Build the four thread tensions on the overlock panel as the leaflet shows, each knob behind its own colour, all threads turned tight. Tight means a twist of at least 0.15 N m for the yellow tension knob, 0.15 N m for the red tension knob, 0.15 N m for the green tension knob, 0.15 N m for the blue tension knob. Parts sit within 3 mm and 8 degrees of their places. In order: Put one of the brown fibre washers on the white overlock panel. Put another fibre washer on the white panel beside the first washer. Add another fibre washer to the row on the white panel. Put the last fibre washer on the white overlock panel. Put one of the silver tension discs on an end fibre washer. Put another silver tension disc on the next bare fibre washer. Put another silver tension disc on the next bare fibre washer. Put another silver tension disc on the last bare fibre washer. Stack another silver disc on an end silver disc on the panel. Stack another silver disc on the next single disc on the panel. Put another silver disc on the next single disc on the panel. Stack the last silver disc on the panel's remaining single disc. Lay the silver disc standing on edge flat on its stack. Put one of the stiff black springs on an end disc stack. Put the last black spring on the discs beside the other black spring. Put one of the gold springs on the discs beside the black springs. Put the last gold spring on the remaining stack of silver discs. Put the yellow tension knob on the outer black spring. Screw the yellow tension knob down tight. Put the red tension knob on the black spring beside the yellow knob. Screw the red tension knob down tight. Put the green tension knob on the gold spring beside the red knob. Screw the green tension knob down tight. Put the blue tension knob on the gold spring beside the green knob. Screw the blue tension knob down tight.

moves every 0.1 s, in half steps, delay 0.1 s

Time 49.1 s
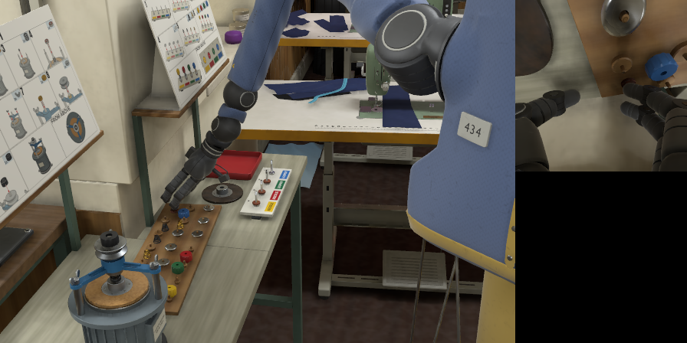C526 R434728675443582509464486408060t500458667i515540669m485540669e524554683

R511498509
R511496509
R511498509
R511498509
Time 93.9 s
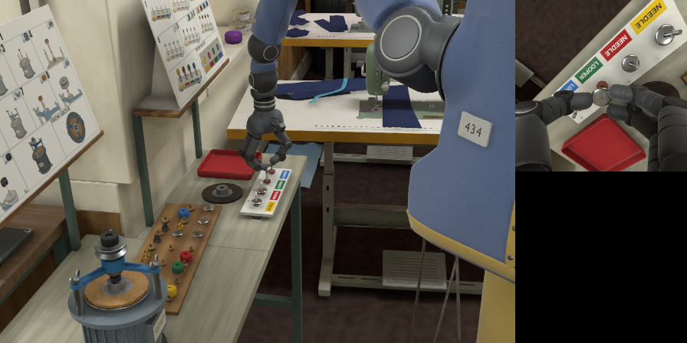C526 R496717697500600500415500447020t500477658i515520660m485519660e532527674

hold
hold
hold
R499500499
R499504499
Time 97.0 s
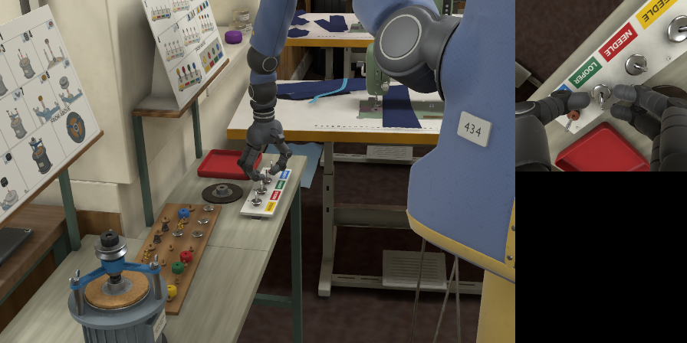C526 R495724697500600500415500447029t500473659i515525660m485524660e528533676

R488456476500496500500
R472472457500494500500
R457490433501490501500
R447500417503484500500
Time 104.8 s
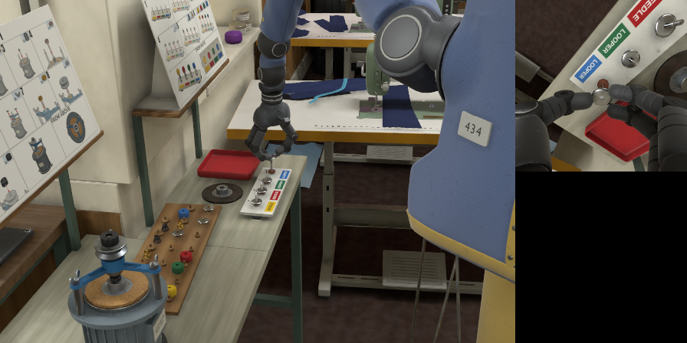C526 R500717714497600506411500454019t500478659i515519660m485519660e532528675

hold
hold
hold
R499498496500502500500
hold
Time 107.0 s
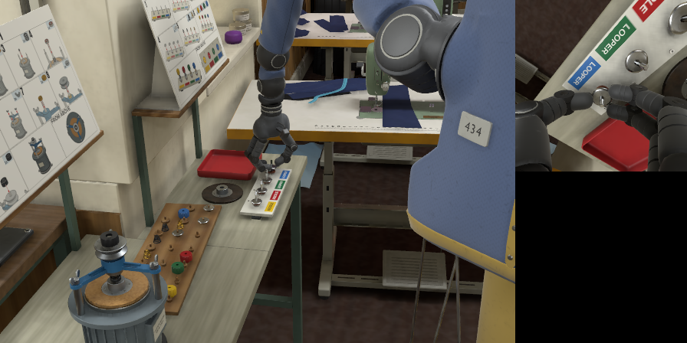C526 R499727714497600506411500455019t500478659i515519660m485519660e529535677

R500504497i500499500
Rt500501500m500499500
Rt500499500i500501500m500501500
R501498499t500497500i500502500m500503500
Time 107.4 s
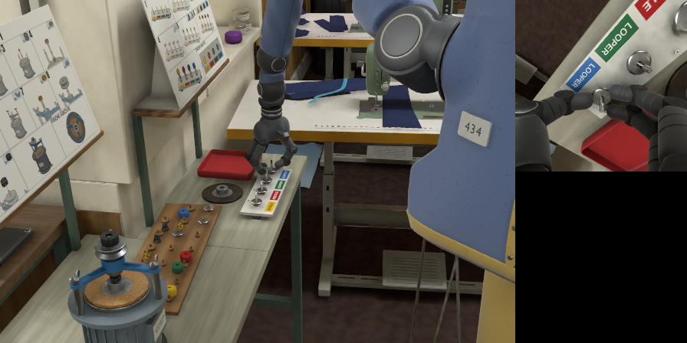C526 R499728714497600506411500455019t500477659i515519660m485519660e528537678

Rt500496500i500504500m500504500
Rm500504500
hold
R500496497i500502500m500502500
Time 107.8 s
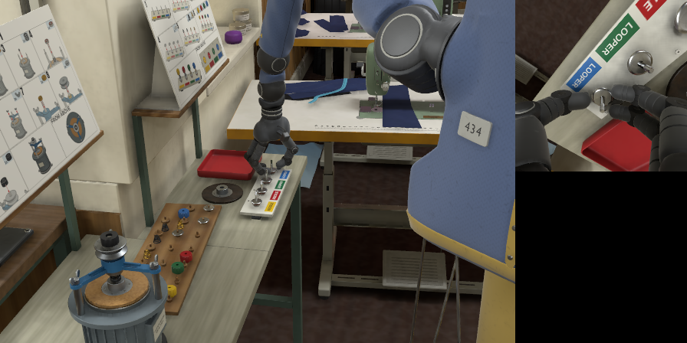C526 R499729714497600506411500455027t500474659i515523660m485523660e528537678

hold
hold
Rt500501500
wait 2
R500482497
R500466497
R501452499
R497446494
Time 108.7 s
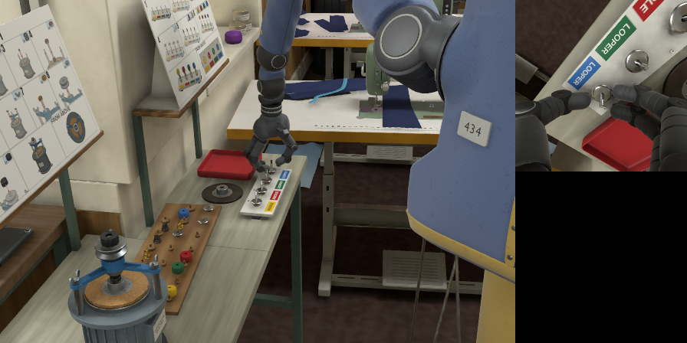C526 R499725714497600506411500455027t500474659i515524660m485524660e529534677

R481456474499494501500e509478492
R460474450500488503500
R442492431499482504500
R432506416497478506500
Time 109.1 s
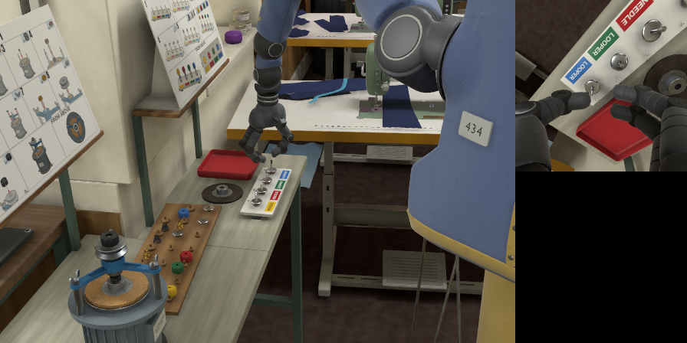C526 R495716709495600506413499451027t500474659i515524660m485524660e531527674

R428510411497474506500
R429510410496470507500
R429508413496468510500
R429508413494470508500
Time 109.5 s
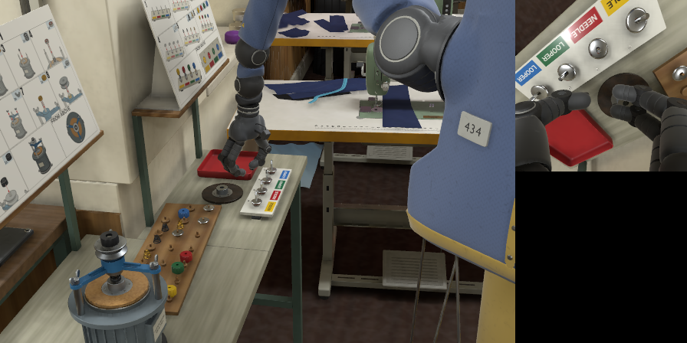C526 R477719688489599502427493432027t500474659i515524660m485524660e524529673

R432508416496472507500
R436508420497476506500
R444508431496482504500
R455508446497488503500
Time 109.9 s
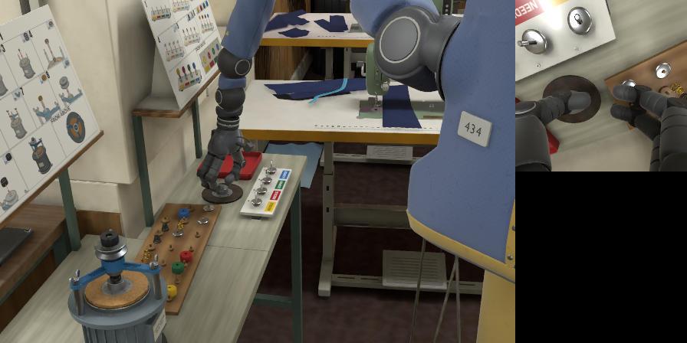C526 R463721671485599497441489420027t500474659i515524660m485524660e519532672

R472514466497492503500
R486518480
R494510491
hold
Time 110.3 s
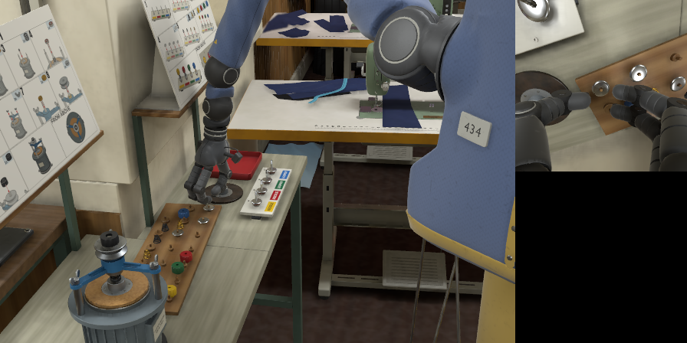C526 R456725663484599494446486417027t500474659i515524660m485524660e515537673

hold
hold
hold
R503498500
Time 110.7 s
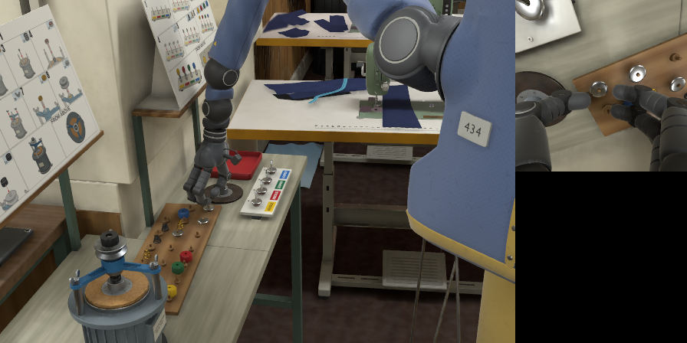C526 R456725663484598494446486417027t500474659i515524660m485524660e515537673

R504498501
hold
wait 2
R500504497
R499512499
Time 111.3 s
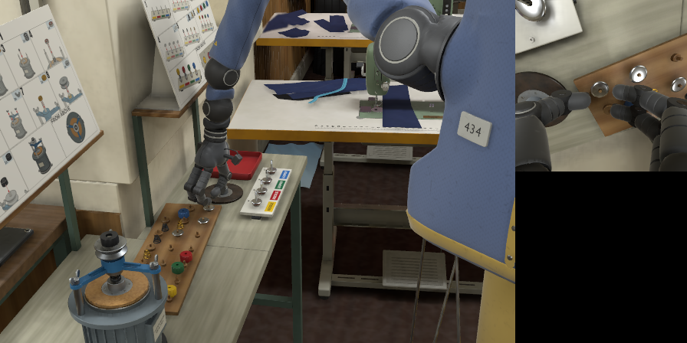C526 R456725663484598494446486417027t500474659i515524660m485524660e515537673

R497518500
R500518500
R501516499
R501512499
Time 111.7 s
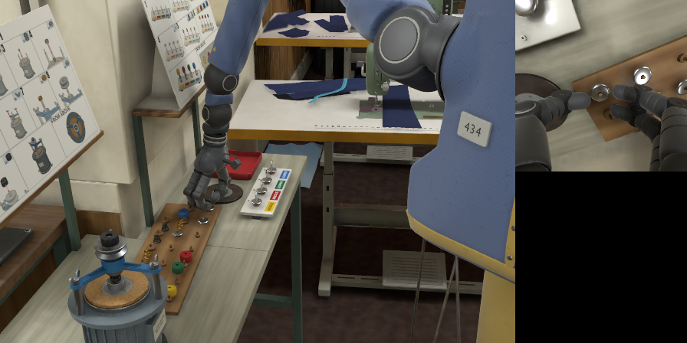C526 R456729663484599494446486417027t500474659i515524660m485524660e512542673

R501508499
R501502499
hold
Rt500504500i500496500m500496500
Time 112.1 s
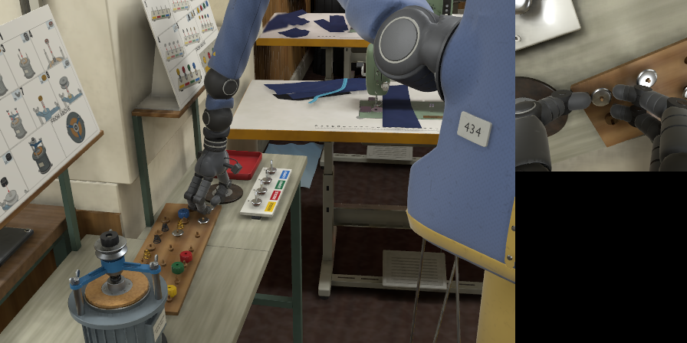C526 R455731663484599494446486417027t500474659i515524660m485524660e511543673

Rt500505500i500495500m500495500
Rm500495500
Rt500499500i500499500m500495500
Ri500500499m500495500
Rt500500499i500499499m500499499
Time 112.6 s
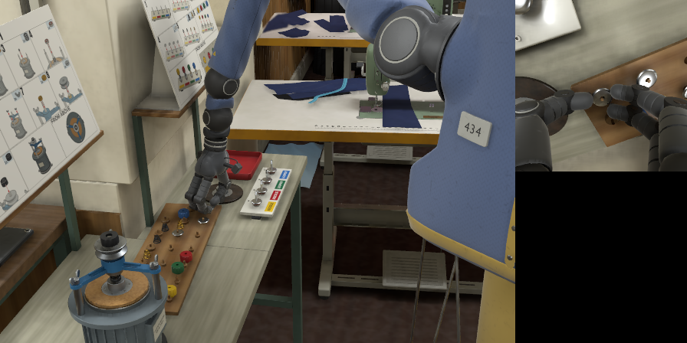C526 R456731663484598494446486417021t500477659i515521660m485519660e511543673

Rt500503498i500498499
Rt500502499
Rt500502500
Rt500502500m500499500
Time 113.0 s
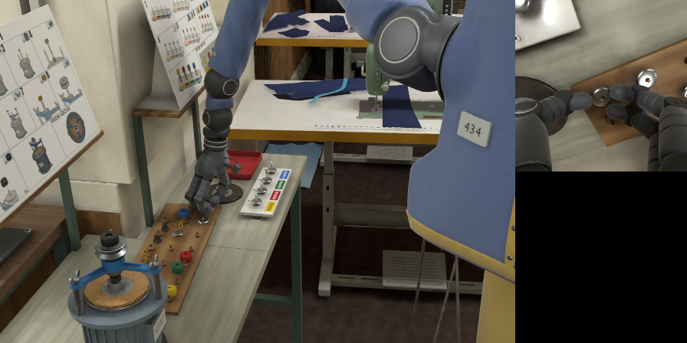C526 R455731663484599494446486417020t500477658i515521660m485518660e511543673

hold
Ri500497499
hold
hold
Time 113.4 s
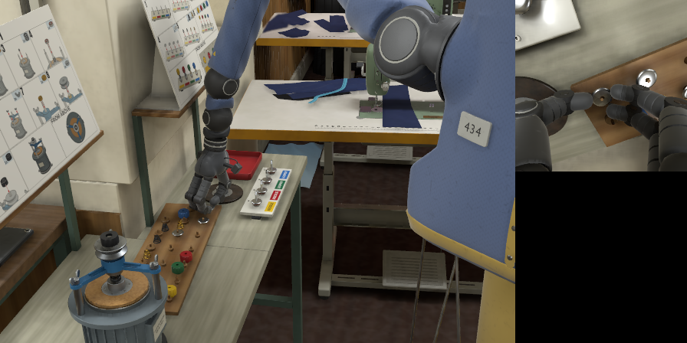C526 R455731663484599494446486417020t500477658i515521660m485518660e511543673

R501492499
R501484499
R501478499t500502499
R504472499500498500500i500496499
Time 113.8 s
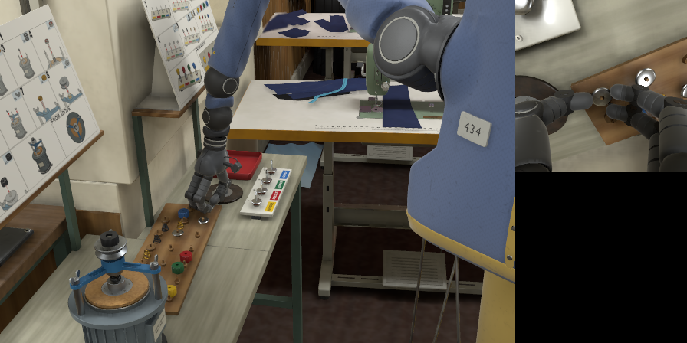C526 R455730663484598494446486417020t500477659i515521660m485518660e512542673

R517468500500488500500m500498499e517484500
R531464503500476500500
R549468505500460500500t500503499i500496498
R564472505500446500500
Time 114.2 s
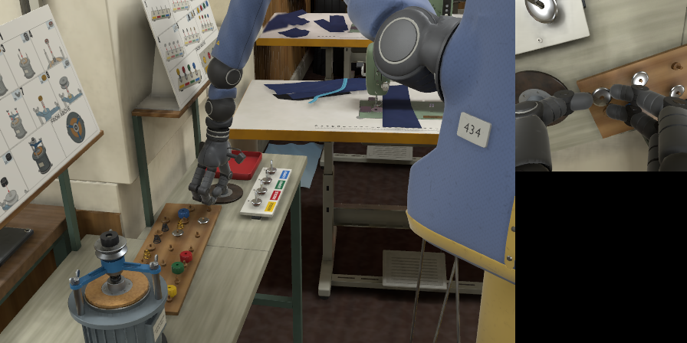C526 R459724663484598493454486412020t500477658i515521661m485518660e516536672

R566478505500440500500
R564480505499438499500
R561480505499438499500
R562480507499440499500
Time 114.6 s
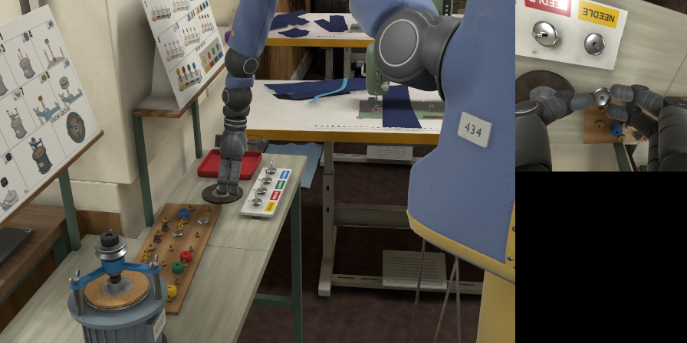C526 R474718665490599486502486401020t500477658i515521661m485518660e517526667

R559480504500450500500
R552486502500464500500
R537500503499478499500
R520510500499490499500
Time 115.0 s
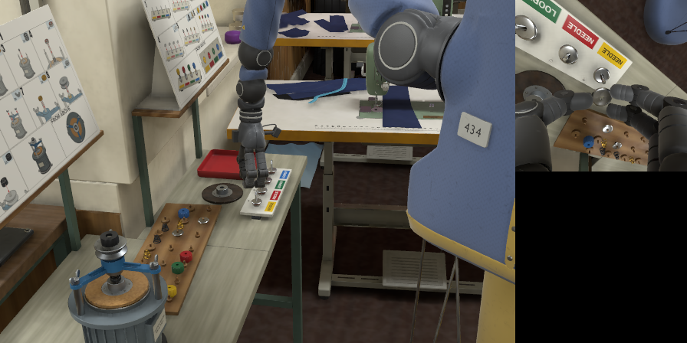C526 R487715666495599484536487408020t500477658i515521661m485518660e516522665

R508510500
hold
hold
hold
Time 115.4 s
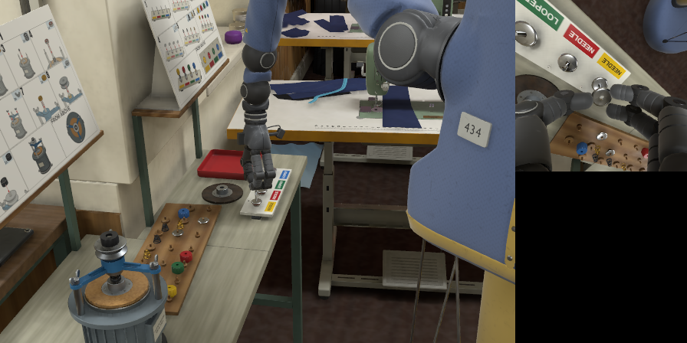C526 R488717666496598483538486409020t500477658i515521661m485518660e516523665

R501498496
R502500493
R500502494
R500504497
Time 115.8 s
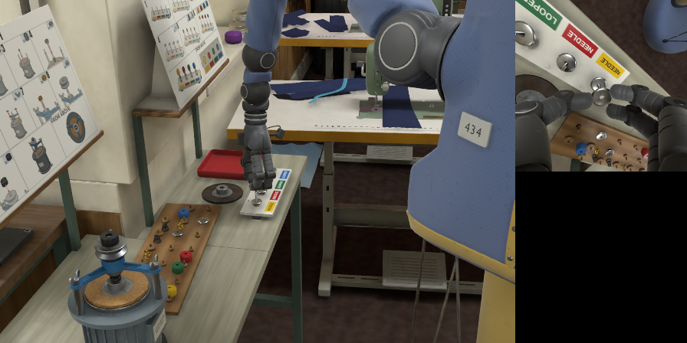C526 R488718665496598483538486408020t500477658i515521661m485518660e516523665

R501506499
R501506499
R501504499
R501506499
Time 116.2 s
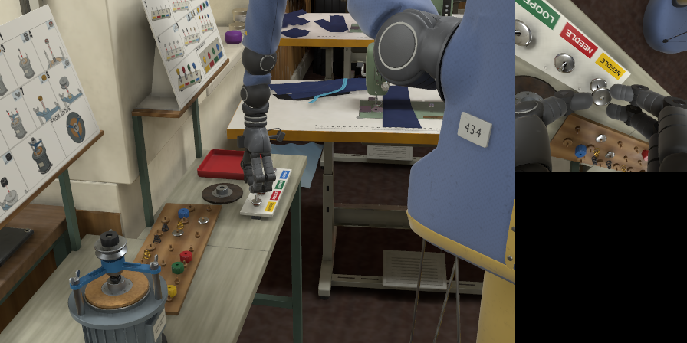C526 R488719665496598483538486408020t500477658i515521661m485518660e515525666

R501508499
R501508499
R501514499
R501520499
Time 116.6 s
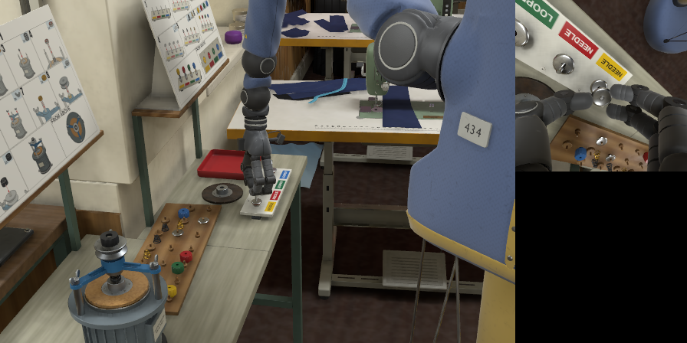C526 R488721665496598483538486408020t500477658i515521660m485518660e514527666

R501522499
R501518499
R501512499
R501506499t500502500m500499500
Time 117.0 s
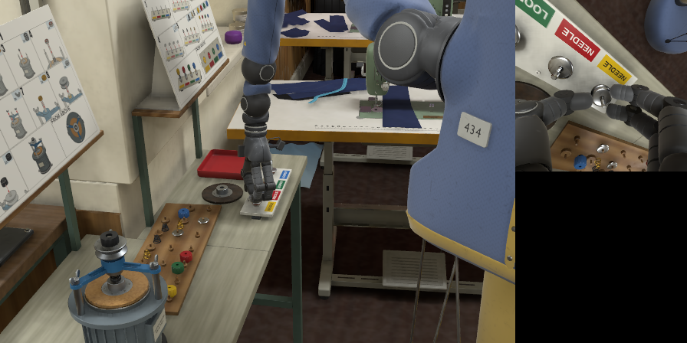C526 R488726665496598483538486409020t500477658i515521660m485518660e511531668

Rt500501500i500499499
Rt500499500i500501500m500501500
Rt500497500i500502500m500502500
Rt500496500i500504500m500504499
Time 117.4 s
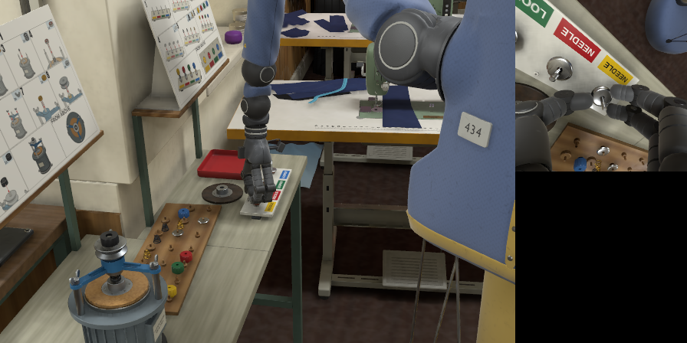C526 R488727665496598483538486408020t500477658i515521660m485519660e511532668

Rt500496501
R501496499t500499501i500502500m500504500
hold
hold
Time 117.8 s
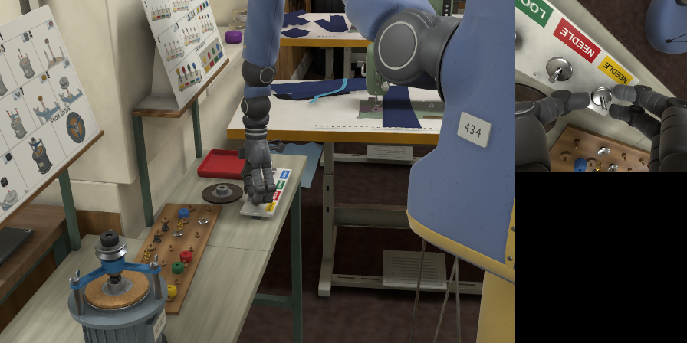C526 R488727665496598483538486408028t500474659i515525660m485522660e511532668

hold
R501484499
R501468499
R501454499
R497450494501498501500i500499500
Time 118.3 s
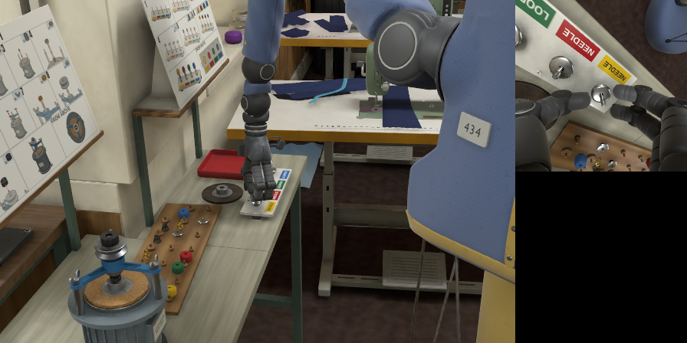C526 R488723665496598483538486408028t500474659i515525660m485524660e513527666

R480458480506498500500
R461474460510498499500
R439492443516496499500e475506491
R426506430521496502500e456524492
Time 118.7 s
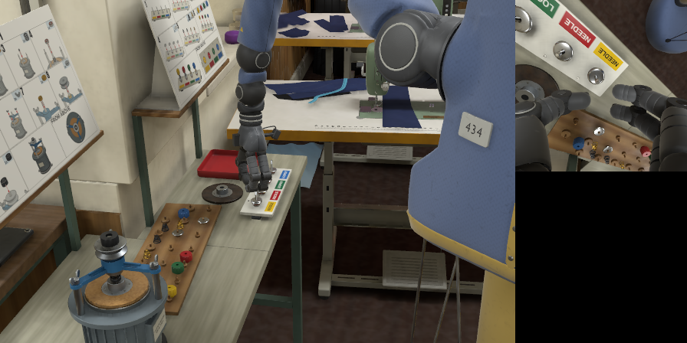C526 R484716661495599487539490408027t500474659i515524660m485524660e514522663

R422512423525496503500e441536488
R420510421527494502500e437546489
R416508428523494500500
R413508439518496502500
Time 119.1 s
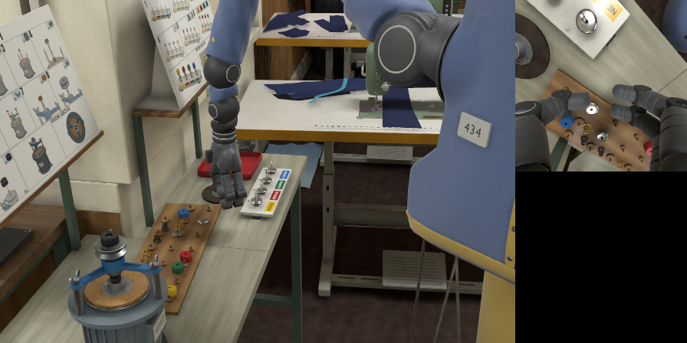C526 R466718646495600504542506410027t500474659i515524660m485524660e503527661

R413508451
R417506461
R430506468
R445508475
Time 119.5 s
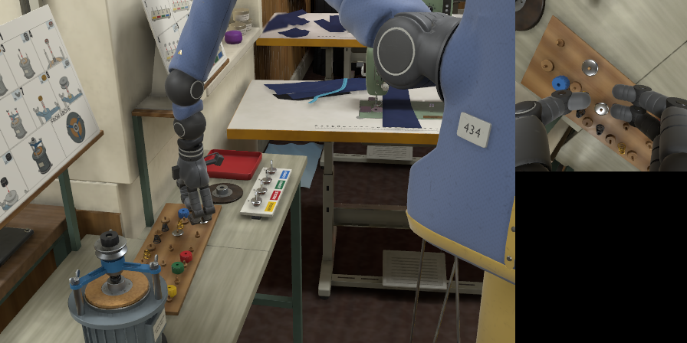C526 R447720635494599512544513411027t500474659i515524660m485524660e494539660

R465512484
R483516491
R496510496501498501500
hold
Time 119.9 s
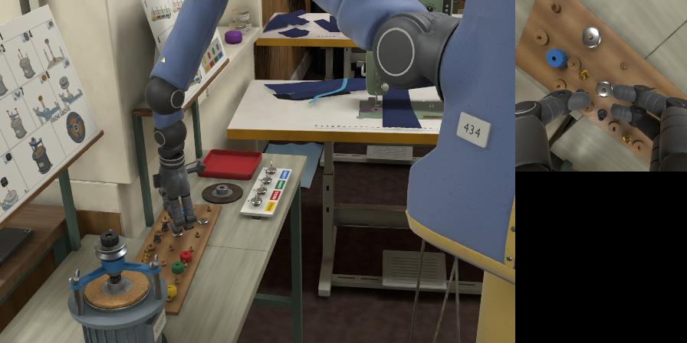C526 R438723631494599512544513411027t500474659i515524660m485524660e489546661

hold
hold
hold
R503506500
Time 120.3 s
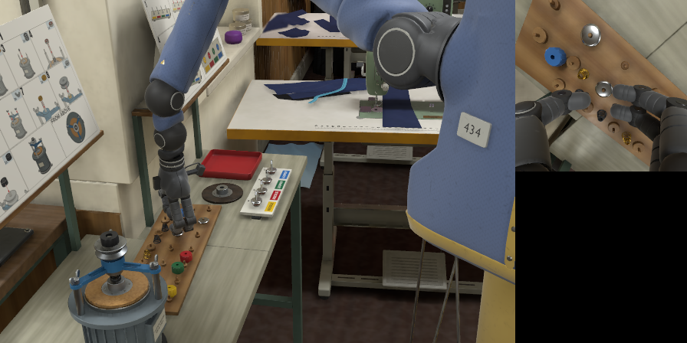C526 R438724631494599513544514412027t500474659i515524660m485524660e489547661

R504516501
R504522501
R504520499
R504516499
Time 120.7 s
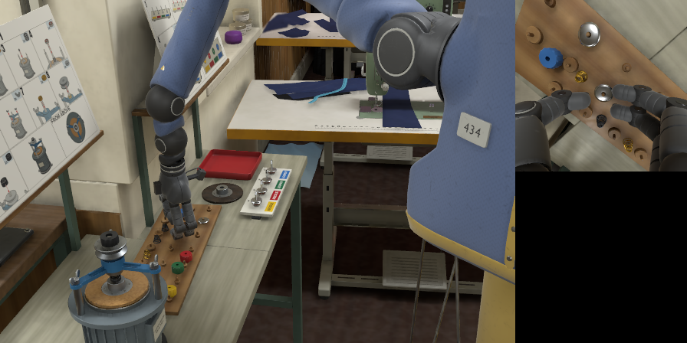C526 R438729631494599513544514411027t500474659i515524660m485524660e488551661

R503512500
R501506499
R501502499
hold
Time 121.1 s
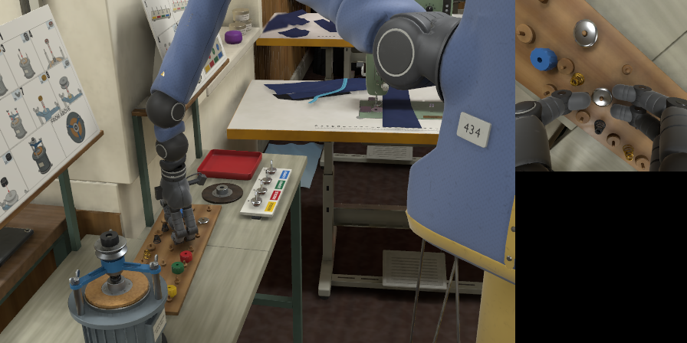C526 R438731631494599513544514411027t500474659i515524660m485524660e487553662

hold
Rt500504500i500495500m500496500
Rt500505500m500495500
Rt500505500i500495500m500495500
Rt500504500i500495500m500495500
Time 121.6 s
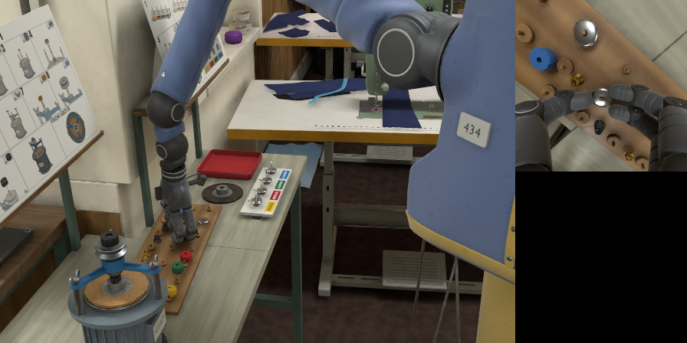C526 R438731631494599513544514411019t500478659i515520661m485520660e487553662

Rt500499499i500499499m500499500
Rt500501498i500498499m500499499
Rt500502497i500498498m500499499
hold
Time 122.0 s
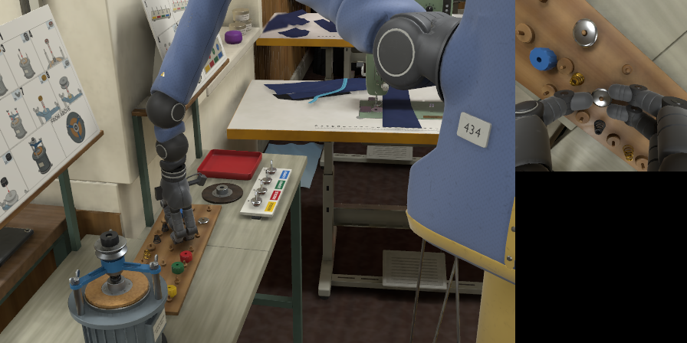C526 R438731631494599513544514411019t500477659i515519660m485519660e487553662

Rt500504498i500497499m500498499
Rt500504499
hold
hold
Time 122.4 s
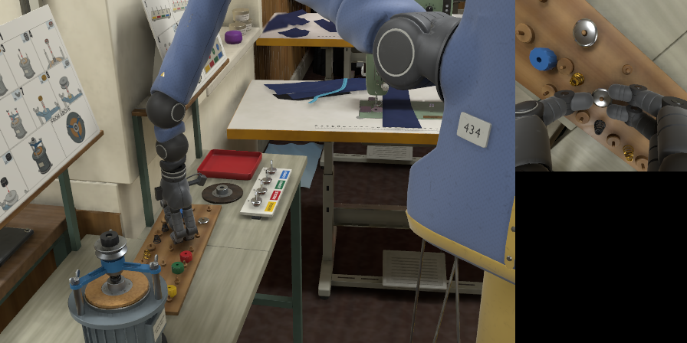C526 R438731631494599513544514411018t500478659i515518660m485519660e487553662

R501490499
R501484499
R503476500
R506472500
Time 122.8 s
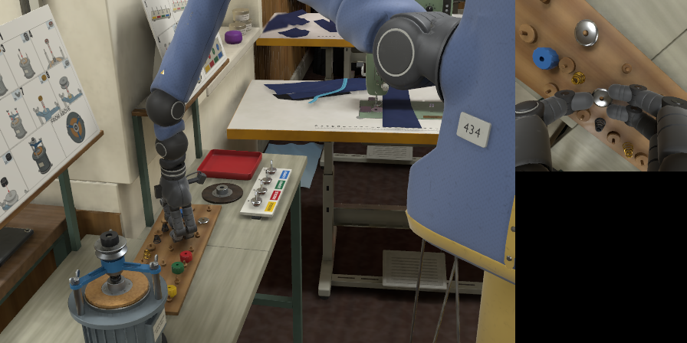C526 R438729631494599513544514411018t500478659i515518660m485519660e487552661

R524470502
R544470508
R566474528500498500500
R586482551
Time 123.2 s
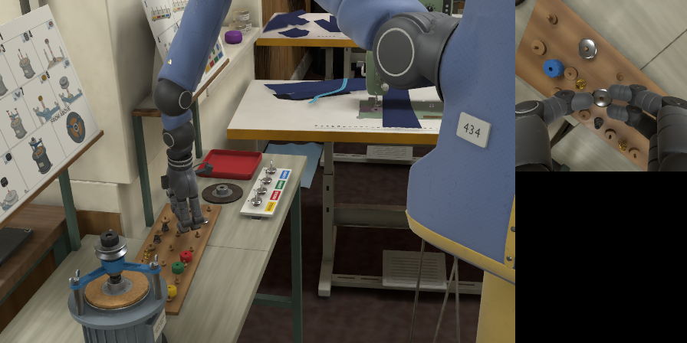C526 R446723634494599513545514412018t500478659i515518660m485519659e492542660

R587484569500496500500
R580482579497494500500
R575482583497496500500
R578482583500496500500
